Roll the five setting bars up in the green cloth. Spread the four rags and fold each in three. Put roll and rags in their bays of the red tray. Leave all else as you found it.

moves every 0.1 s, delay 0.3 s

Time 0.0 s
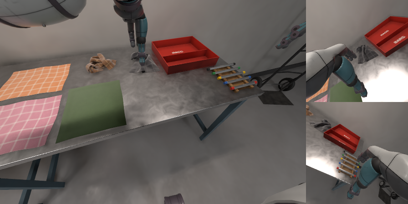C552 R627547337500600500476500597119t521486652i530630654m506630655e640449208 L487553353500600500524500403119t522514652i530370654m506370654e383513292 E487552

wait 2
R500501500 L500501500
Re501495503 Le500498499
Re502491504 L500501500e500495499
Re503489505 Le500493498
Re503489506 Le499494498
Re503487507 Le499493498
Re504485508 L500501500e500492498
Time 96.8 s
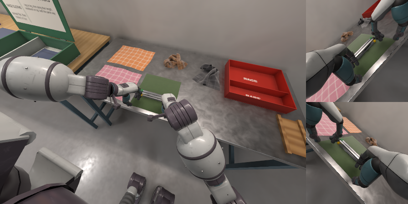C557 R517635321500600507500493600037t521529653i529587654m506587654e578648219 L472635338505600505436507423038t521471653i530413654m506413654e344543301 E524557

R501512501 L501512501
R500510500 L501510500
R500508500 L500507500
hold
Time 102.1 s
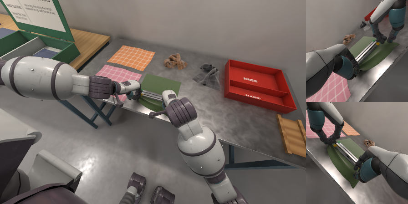C557 R518635327500599512500488599012t521542654i530576655m506573655e579648220 L476635343509599510437513424000t521443650i526431654m505434653e346544303 E524557

R499501501497501500500t500499500
R499501500497501500500
R499501500497501500500
hold
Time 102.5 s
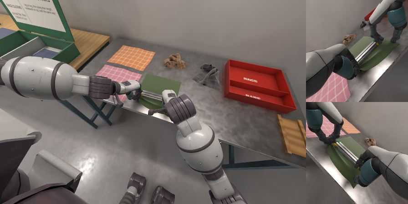C557 R518635328500600508501492600031t521533653i530584655m506584655e577648223 L476635343509599510437513424000t521443650i526431654m505434653e346544303 E524557

R500502500
R500504500
R500505500
R500507500
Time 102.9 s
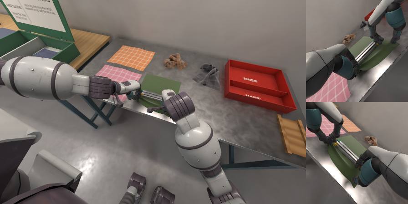C557 R518636327500600504503496600032t521532653i530584655m506584654e576648224 L476635343509599510437513424000t521443650i526431654m505434653e346544303 E524557

R500510500
R500511500
R500510500
R500507500
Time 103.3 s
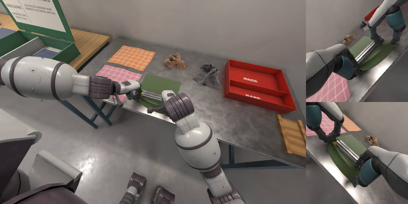C557 R518638328500600504503496600032t521532653i530584655m506584654e576648223 L476635343509599510437513424000t521443650i526431654m505434653e346544303 E524557

R500506500
hold
hold
hold
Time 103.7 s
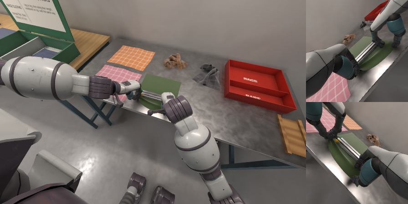C557 R518642328500600504503496600032t521532653i530584655m506584654e576649221 L476635343509599510437513424000t521443650i526431654m505434653e346544303 E524557

R500503502t500501500i500498500m500499500
Rt501503500
R501503502t500501500i500499500
R501503502t500504500i500497500m500496500
R500503503t501506499i500495499m500498499
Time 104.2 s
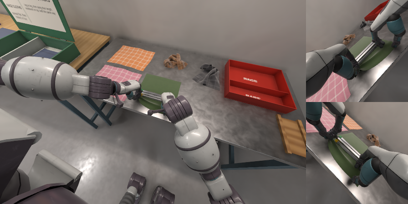C557 R518642328500600503503497600031t521532653i530584655m506584654e576649221 L476635343509599510437513424000t521443650i526431654m505434653e346544303 E524557

R500503503t500500501i500499500m500499500
Rt500501500i500497500m500497500
R500503502t500503500i500498500m500499500
R500503502t502516495i500489497m500494498
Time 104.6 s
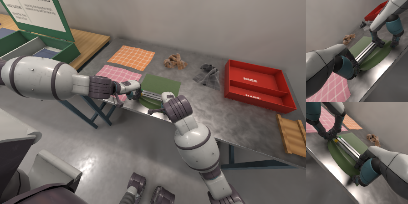C557 R518642328500600503503497600025t521536653i530580654m506581654e576649221 L476635343509599510437513424000t521443650i526431654m505434653e346544303 E524557

R501503503t503528491i499482494m501491497
Rt503527490i499482494m501490497
R500501502m500493498
R500500502t503516494i500486495m500495499
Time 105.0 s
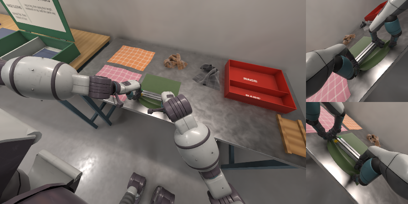C557 R518642329500600504503496600016t522541652i530576654m506579654e576649222 L476635343509599510437513424000t521443650i526431654m505434653e346544303 E524557

R500500502t503512495i500487495m500495499
R500500502t503513495i500486495m500495499
R500500502t503514494i499485494m500495498
Ri499484494m500495498
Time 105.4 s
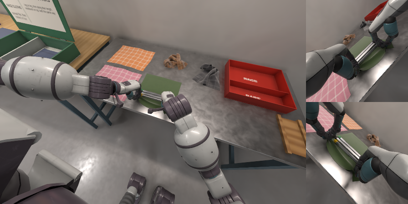C557 R518643330500600504503496600000t522558647i529568652m506570651e576648222 L476635343509599510437513424000t521443650i526431654m505434653e346544303 E524557

R500501501m500494498
R500501501t504515494
Rt504516494i500483493
Rt504517493m501494498
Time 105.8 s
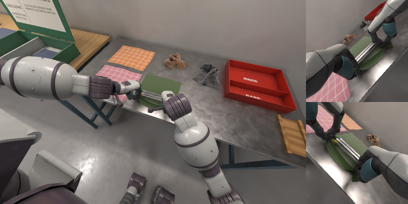C557 R518642331500600504503496600000t521558647i529569653m506568652e576648222 L476635343509599510437513424000t521443650i526431654m505434653e346544303 E524557

Ri500482493
Rt504517492i500481492
Rm500493497
Rt504518492
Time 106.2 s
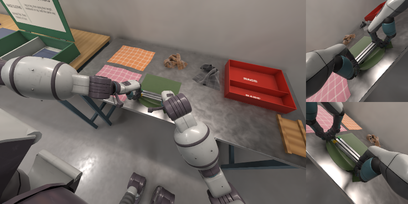C557 R518642331500600504503496600000t521558648i529568653m506567652e576648223 L476635343509599510437513424000t521443650i526431654m505434653e346544303 E524557

hold
hold
hold
Ri498481492
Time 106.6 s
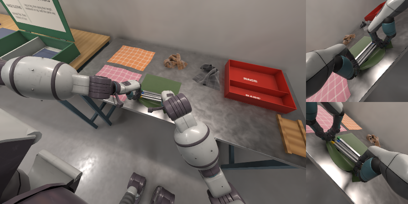C557 R518642331500600504503496600000t521558648i531567654m505566652e576648223 L476635343509599510437513424000t521443650i526431654m505434653e346544303 E524557

hold
Rt504519492
Rm501494498
hold
Rm501493497
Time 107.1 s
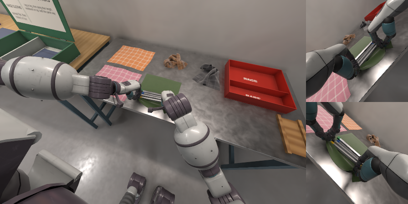C557 R518642331500600504503496600000t522558649i532567654m505566652e576648223 L476635343509599510437513424000t521443650i526431654m505434653e346544303 E524557

Rt503520491i497480492
hold
Ri497480491m501493497
Rt504521490i498479490
Rm501492496
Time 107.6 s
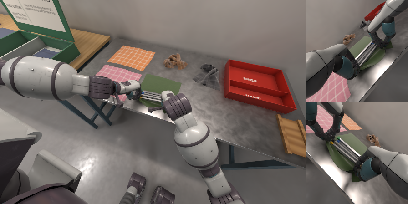C557 R518642331500600504503496600000t522558649i531567654m506565653e576648223 L476635343509599510437513424000t521443650i526431654m505434653e346544303 E524557

hold
Ri492488494
Ri492490495
Ri493489495
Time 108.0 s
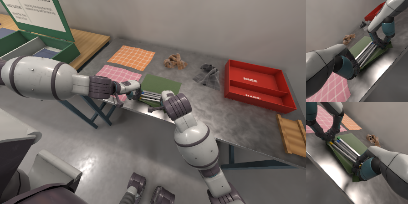C557 R518642331500600504503496600000t522559649i537560652m506565653e576648223 L476635343509599510437513424000t521443650i526431654m505434653e346544303 E524557

Ri496484493
Ri498483492
hold
Ri496484492
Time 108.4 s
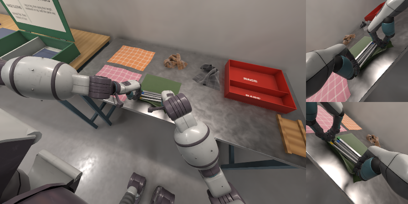C557 R518642331500600504503496600000t519561648i531564654m506567654e576648223 L476635343509599510437513424000t521443650i526431654m505434653e346544303 E524557

Ri494490495
Ri495490495
Rt507517492i499487493m501489495
hold
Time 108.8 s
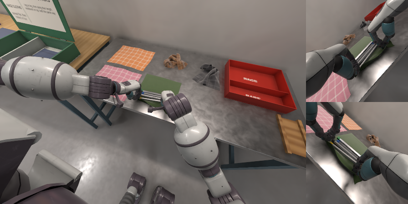C557 R518642331500600504503496600000t519561648i532559652m506567654e576648223 L476635343509599510437513424000t521443650i526431654m505434653e346544303 E524557

Ri496489494
Ri495492496
hold
Ri499488494
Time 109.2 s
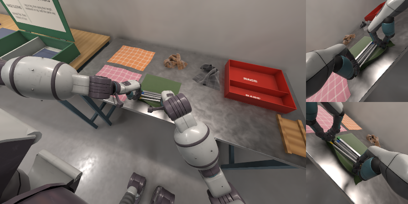C557 R518642331500600504503496600000t520563648i535556650m506567654e576648223 L476635343509599510437513424000t521443650i526431654m505434653e346544303 E524557

hold
Ri497490495
Rm501489495
R500501500
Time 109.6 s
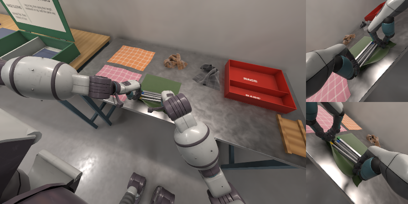C557 R518642331500600504503496600000t519564647i532557651m506567654e576648223 L476635343509599510437513424000t521443650i526431654m505434653e346544303 E524557

R500499501 L500499501
R501496502e504497507 L501498502499500500500
R501493502499500500500e509494511 L501498503498500501500
R501491502e511493514 L501498504498500501500
R501490503499501501500e511492515 L502498504498500501500
R501491503498500501500e509493514 L502498504
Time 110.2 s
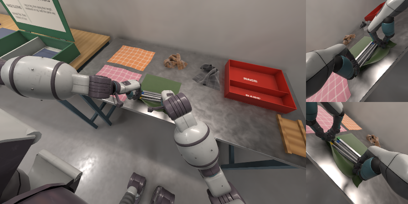C557 R518641331500600504503496600000t519563648i533557651m506567654e576648224 L476634343509599510437513424000t521443650i526431654m505434653e346544303 E524557

R501491503498500501500e504494512 L502497505498500500500
R502493503498500501500 L501498505497500501500
R502494504498500501500 L502497506497500501500
R502495505498500501500t505510495i497494497m500491496 L502497507497500501500
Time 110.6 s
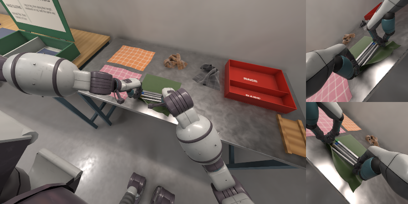C557 R518638332499600502503498600000t519563648i533557651m506567654e581645229 L476633345508599507437510423000t521443650i526431654m505434653e347544304 E524557

R502495506497500501500t503504498i498498499m500494497e505494513 L503497508497500501500
R502496506497500501500t502497501i499502502m500496499e511491515 L503498509496500502500
R503496506497500501500t502490503i500506503m500499500e512489515 L504498510496500502500
R503496507497500501500t501488503i501507503m500500501e508491514 L504498511496500502500
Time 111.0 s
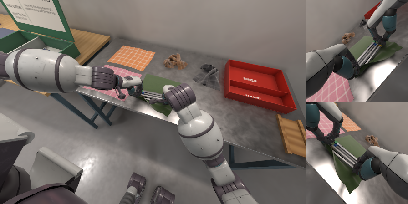C557 R519635334498600500503500600000t519563648i533557651m506567654e581644233 L477632347507600503437507423000t521443650i526431654m505434653e348544306 E524557

R504496507496500501500i501507503e503493512 L504497511496500501500
R503498507496500502500t501489503i502508504e502495511 L503498510495500501500
R503498507497500502500e505493511 L503499510495500502500
R503499506497500501500t500490502i503508503m500501500e509491511 L503500510495500502500
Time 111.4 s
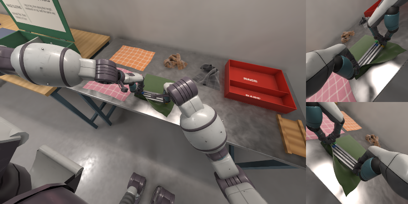C557 R520633336497600495503505600000t517561648i531558652m504567655e585640239 L478631351504600497436500423000t521443650i526431654m505434653e350544310 E524557

R503499507496500501500e510490511 L505499510496500502500
R503500507496500502500t501508497i500494497m500497498e508491511 L504501510495500502500
R503501507496500502500t504521492i498486493m501492496 L504502511495500502500
R503501508496500501500t505527489i497482491m501490495 L504503511494500502500
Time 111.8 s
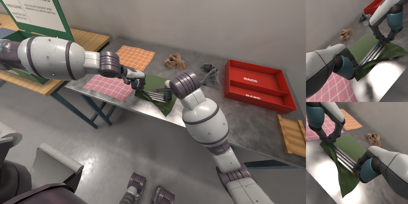C557 R521632338495599490503510599000t517553649i533564656m504568656e587637244 L479631354502600491436494423000t521443650i526431654m505434653e354543314 E524557

R503500508496500501500t501486504i498505502m501500501e504492510 L504503511494500502500
R503501507496500502500t500485505e509490510 L504504511494500502500
R503501507496500502500t500487505m501500501e511489510 L503503510495500502500
R503502507496500502500t500492503e507491508 L503504509495500502500
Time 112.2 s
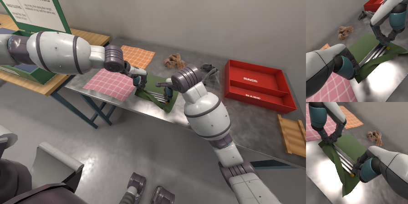C557 R522632342493598484503516599000t519561647i535556651m504566654e588634248 L481631359499598482437486424000t521443650i526431654m505434653e357543318 E524557

R503500507497500501500t501498501e503494507 L503503508495500502500
R502501505498500501500t501500501m500499500 L503503506496500502500
R501501503498500501500i499500500 L502502505497500501500
R501500502t501501501 L501501504
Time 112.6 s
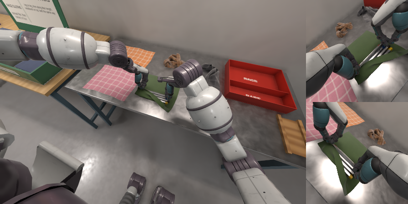C557 R523633344491597478502522597000t519548651i532565655m505566655e592630252 L482633363496597474437478425000t521443650i526431654m505434653e362543323 E524557

R501500501t501502501
Rt501503501
Rt501504500
Rt502510497i499492497m501496498
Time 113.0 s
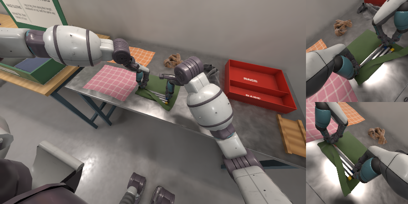C557 R524633346490596475502525597000t520547652i531565655m505565655e591629254 L483634365495595470438473427000t521443650i526431654m505434653e365543325 E524557

Rt502514495i498489496m501495497
Rt503521491i498484493m501493496
Rm500494497
Rt503514494i500489495m500496498
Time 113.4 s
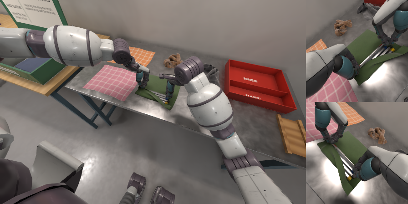C557 R524633346490596475502525597000t521551653i531565655m505564655e592629254 L483634365495595470438473427000t521443650i526431654m505434653e365543326 E524557

Rt502506497i501494497m500499499
Rt501499499i501499499m500501500
Rt500497500i500501500m500502501
R500500498501503499500t500489501i500509502m500510502
R500500496501506499500t500477502i502523503m499525504
R500500493502508498500t500471501i500527501m500528501
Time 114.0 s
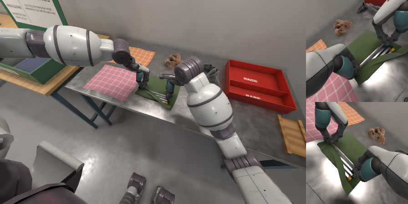C557 R524633346490596475502525597000t520552652i531564654m506562653e592629254 L483634365495595470438473427000t521443650i526431654m505434653e365543326 E524557

R500500492502510497500i499520500m500518499
R500500490503511497500t501488499i498513498m501512498
R500500490503513497500t501496500
R500500489503514496500
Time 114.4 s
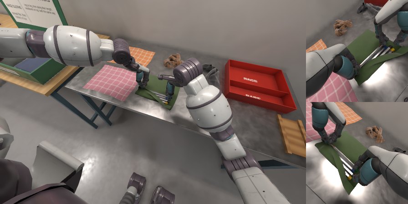C557 R524633344489597478509523597031t520532653i532583657m505583656e591630252 L483634365495595470438473427000t521443650i526431654m505434653e365543326 E524557

R500501488503515496500
R500500488504515496500t501501500i499499500
R500500488503515496500e497503498
R499500490502512496500e508493505
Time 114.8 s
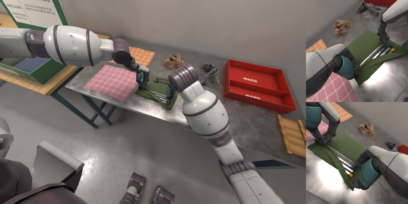C557 R524633340490598484528518594055t521520653i530596655m506595655e589633250 L483634365495595470438473427000t521443650i526431654m505434653e365543326 E524557

R498500493502510497500e527477516
R498500494502509497500e547457528
R500501493502509498500e555441537
R501500493502510498500e549434539
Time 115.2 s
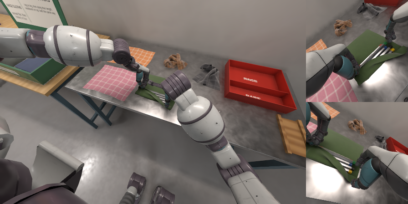C557 R524633336492599490548512587054t521521653i530595655m506595655e588634249 L483634365495595470438474427000t521443650i526431654m505434653e365543326 E524557

R501500492501511498500e536434539
R500499491501511498500e525434538
R500500491501510498500e516440535
R500500493501509498500e508449530
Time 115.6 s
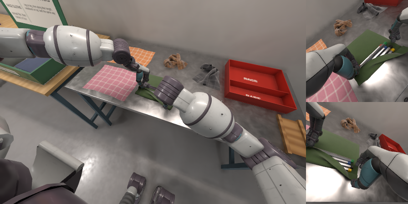C557 R524634333495600495558507581054t522521653i530595655m506595655e608612262 L483634365495595470438473427000t521443650i526431654m505434653e364543326 E524557

R500501495500508499500e503461524
R500501496500505499500e500474516
R500501497500503499500e499485509
R500502499e500489506
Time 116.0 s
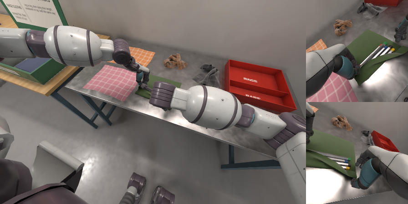C557 R525634330499600499570501571054t522521653i530595655m506595655e615589276 L483634365495595470438473427000t521443650i526431654m505434653e365543326 E524557

R500505500e501490505
R500508500e501491504
R500509500e500491504
R499511500e500492504
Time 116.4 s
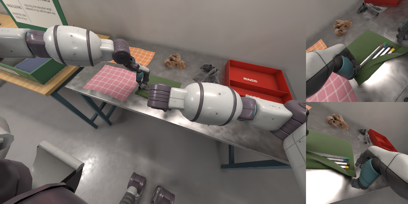C557 R525635328500600501575499566054t522521653i530595655m506595655e615580281 L483634365495595470438473427000t521443650i526431654m505434653e365543326 E524557

R500510500e500492504
R500508501e500491504
R500506500e501493503
Re500495502
